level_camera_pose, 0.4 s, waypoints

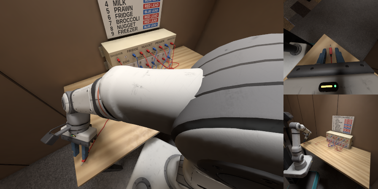R -241 438 48, -14 81 -57, -97 0 25, 29. Base. Head 26 52. Camera 491, 0 78 62, 100 0 0
R440609262486581443403500525029 B500500500 E500500

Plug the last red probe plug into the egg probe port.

R440618262486582444403500525029
